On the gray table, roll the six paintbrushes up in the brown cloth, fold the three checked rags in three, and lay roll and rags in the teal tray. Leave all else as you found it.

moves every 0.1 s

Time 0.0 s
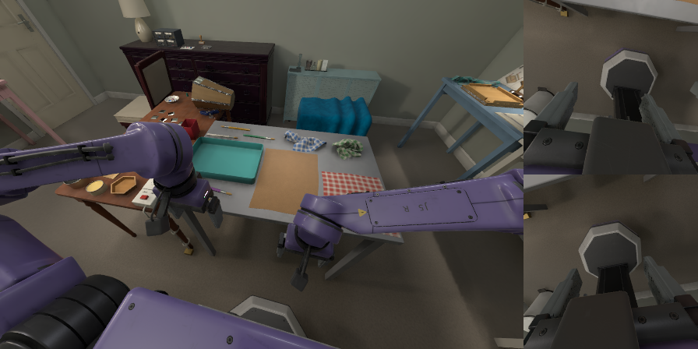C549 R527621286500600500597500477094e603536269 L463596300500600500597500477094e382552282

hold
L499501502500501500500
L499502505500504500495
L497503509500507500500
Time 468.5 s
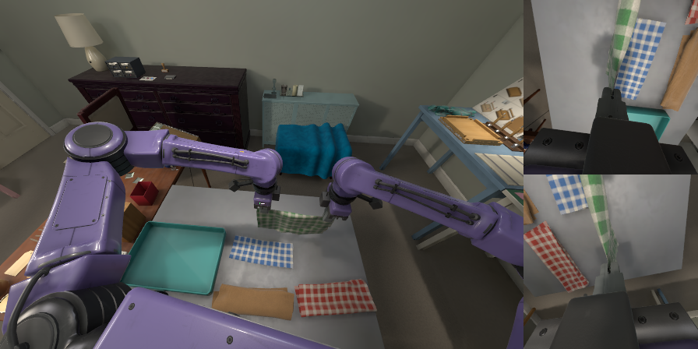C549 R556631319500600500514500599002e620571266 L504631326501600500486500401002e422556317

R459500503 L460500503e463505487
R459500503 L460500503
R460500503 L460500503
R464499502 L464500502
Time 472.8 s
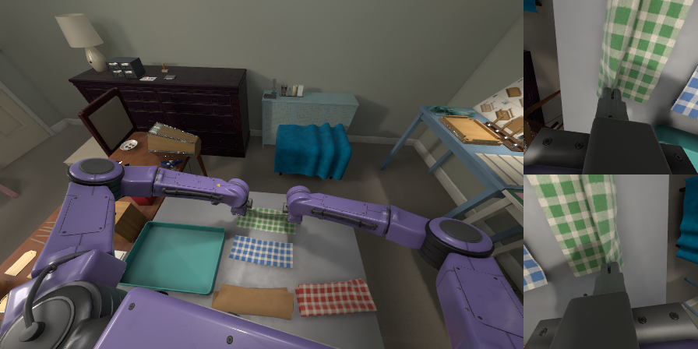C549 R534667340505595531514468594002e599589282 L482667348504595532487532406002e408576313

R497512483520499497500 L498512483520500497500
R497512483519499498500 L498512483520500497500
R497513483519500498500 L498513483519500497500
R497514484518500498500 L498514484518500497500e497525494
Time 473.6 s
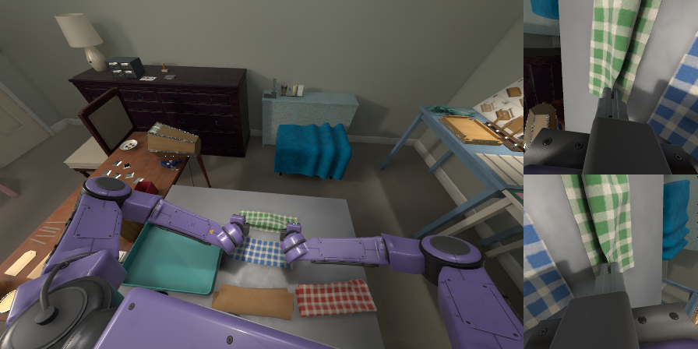C549 R532676330509576564512435575002e601599277 L481675337509576564490565425002e405588309

L500504496
L500502498502500500500
hold
hold
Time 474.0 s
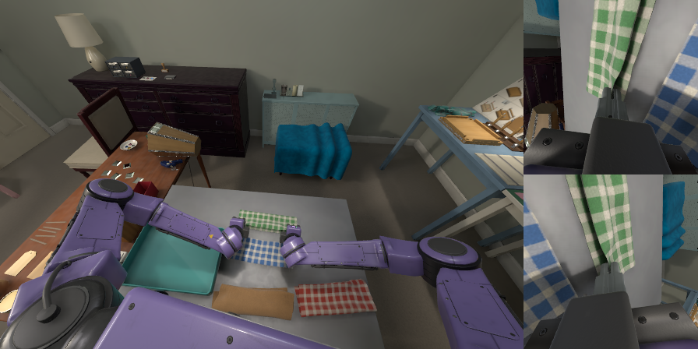C549 R532676329509575566512433574002e601600276 L480676337509574566490567426002e406589309

hold
R500501498501500499500 L500500498
R500501496501499499510 L499501497500501500510
R499501496500499499506 L499501496500501500506
R499499496 L499500497
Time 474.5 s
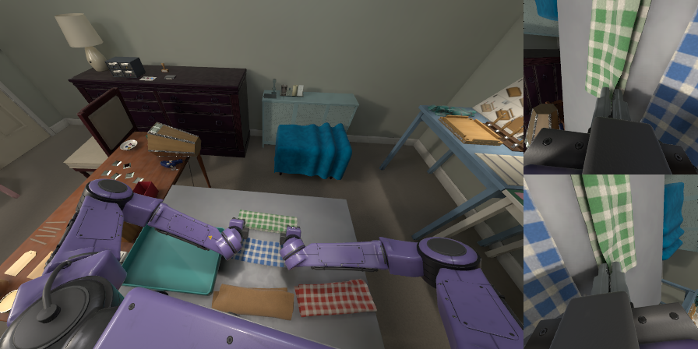C549 R532676328510574566510433574007e601600276 L480676336510574566489567427007e405590309

R499497494499500500508e502502497 L499497494499500500508
R498494490497500500512 L499494490497500500512
R498488483494500501500 L498488482494500501500
R497482478490500501503 L497482477490500502503
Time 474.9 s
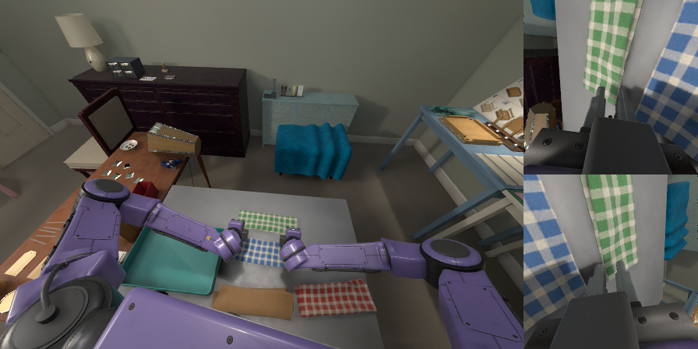C549 R531674324509577563510437577022e602600275 L480674331509577563489563424022e404589308

R497475479485500502500 L496475479485500503500
R498471485482500502503e509481502 L498471485482499503503
R502470492481499502500 L503469491481498502500
R507470499481498502500 L509470493481497502500
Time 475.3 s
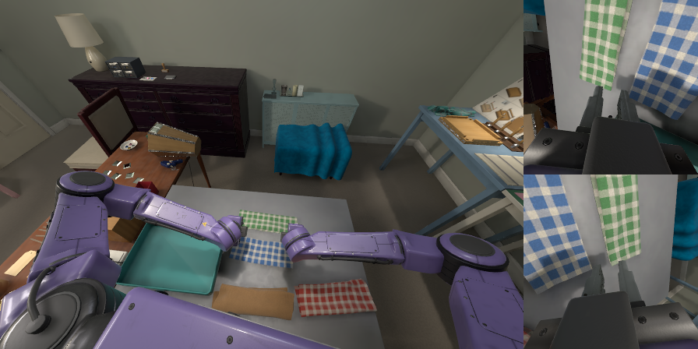C549 R531664319507589546511454588025e606594276 L480664326506589546488546412025e400581307

R513473505482495502500 L517473495482495501500e513481510
R518477511484493502503 L524477496484494501503e522485515
R522480515485492501500 L528480497485492501500e528490517
R524481517486492501500 L530481498486491501500
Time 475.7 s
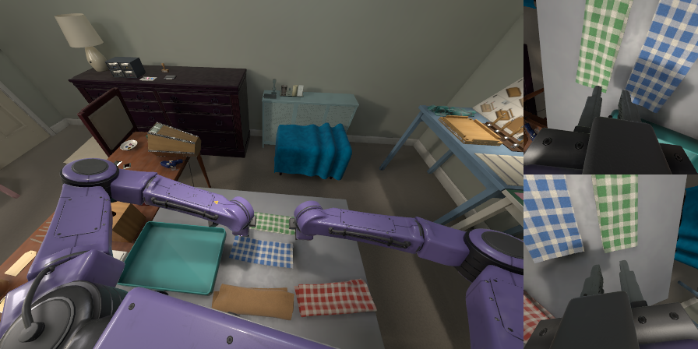C549 R537656323503596528504472596028e610586275 L487656325502596528495528404028e406575312

R524481518487491501500e508489495 L530481499486491501500
R524482517487491501503e506492496 L531481499487491500503
R525484516488490500500 L532484498488491500500
R526487514490490500500 L534488496490490500500
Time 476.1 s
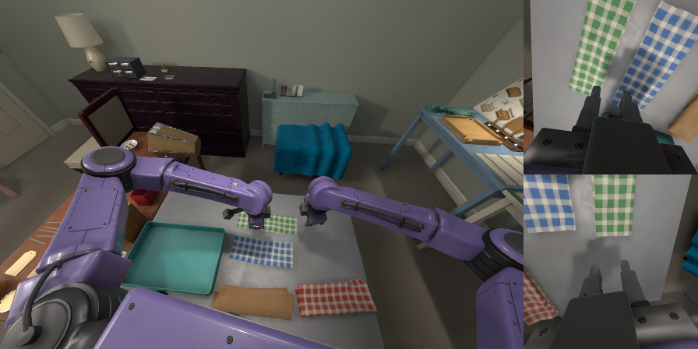C549 R546650329500599513493487599031e613582273 L498650325499599513506513401031e417571317

R527492513493489499500 L535492496493489499500
R528496512495489499500 L536496495495488499500e534499509
R529498511496488499500 L537497495496488499500e535502508
R529499510497488499503e506502494 L537498495496488499503
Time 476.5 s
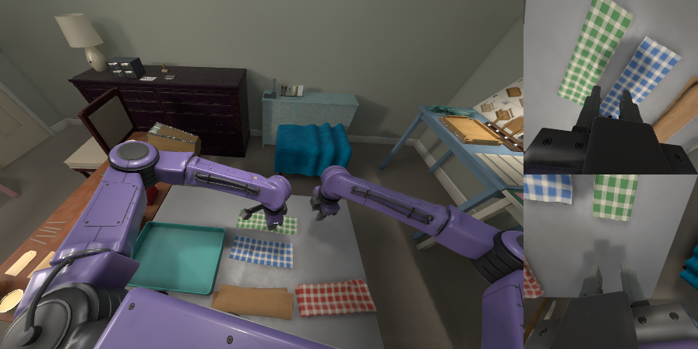C549 R556649333499600506479494598032e615582271 L511649323499600506520506402031e430571320

R528498510497488499500e505502495 L537499495497489499500e535500505
R528500510497489499500e504505496 L536500495497489498500e534500503
R525497511497490499500e502501498 L533497495497490499500e530497502
R522499508497491499500 L527498496497491499500
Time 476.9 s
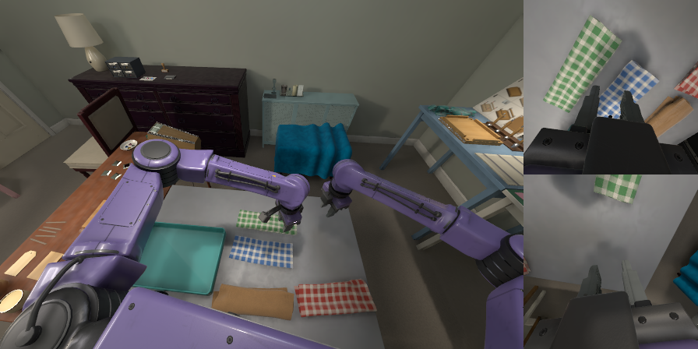C549 R565648337500600502466498594034e616581270 L523648321499600502533502406034e442570322

R516499506498493499500 L521499497498493499500
R512499504498495499500 L515499498499495499500
R507499503 L509500499
hold
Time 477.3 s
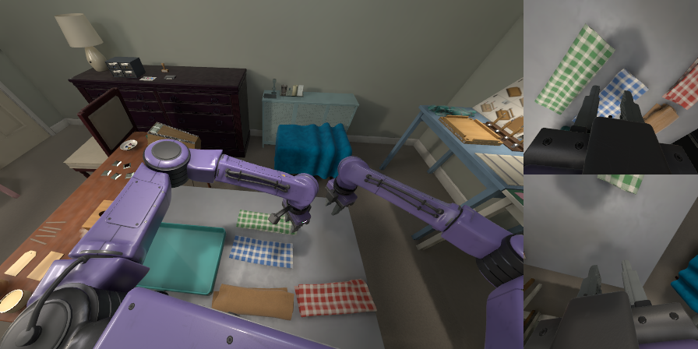C549 R569648338500600500461500592034e616581270 L528648321500600501538501408034e448570322

hold
hold
B499500499
B492500492
B480500480
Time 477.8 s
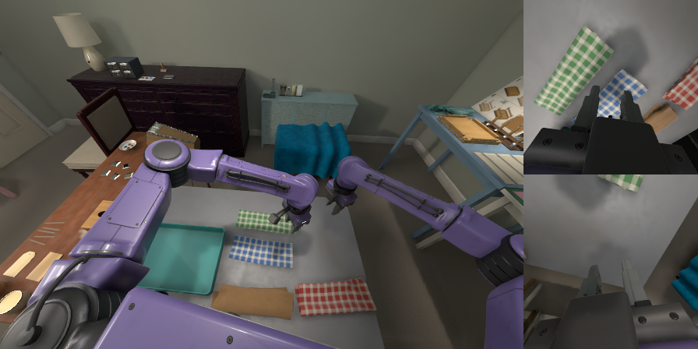C549 R569648338501600500461500592034e616581269 L529648320500600500538500408034e448570320

L501498497500500500500 B465501468
R501497494 B453501461
L500497494 B444502452
R499498496501500500500 B440502446
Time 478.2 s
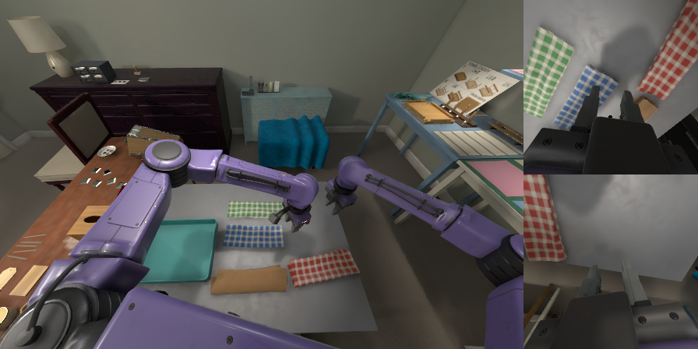C549 R569648338500600500461500592034e616581270 L529648321500600500538500408034e447570322

B440502444
R500500501 B445502448
B452501454
B463500465
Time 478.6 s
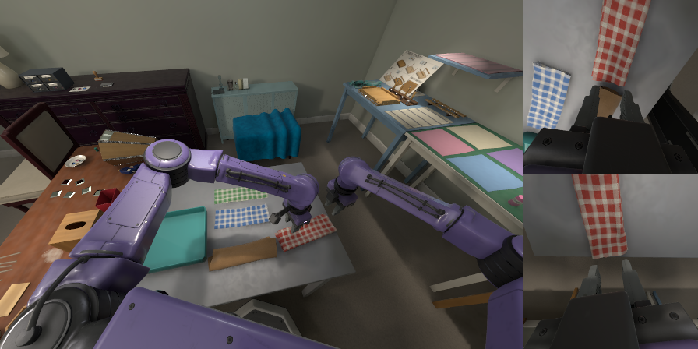C549 R569647338500600501461499592034e616581270 L529647321500600501538501408034e448570323

B477500478
hold
R498503505 L499502505
hold
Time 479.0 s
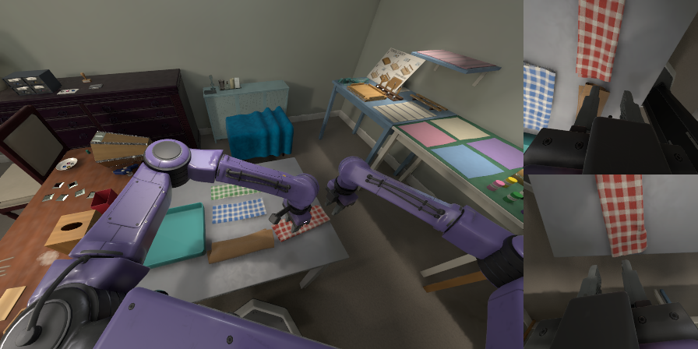C549 R569647338500600501461499592034e617581270 L529647321500600501538501408034e448570322

hold
R500498497
hold
hold
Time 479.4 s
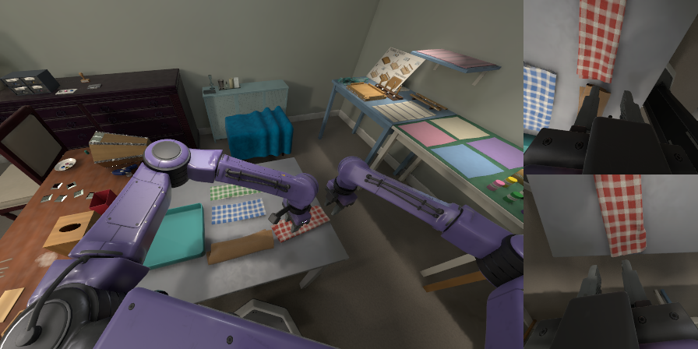C549 R569648338500600501461500592034e616581270 L529647321500600501538501408034e448570322

hold
hold
hold
hold
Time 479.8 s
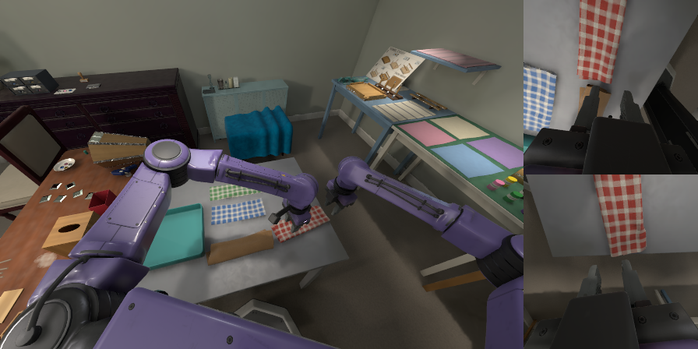C549 R569648338500600500461500592034e616581269 L529648321500600500538500408034e448570321

hold
hold
R499504501 L500504501
R499508500 L500508501
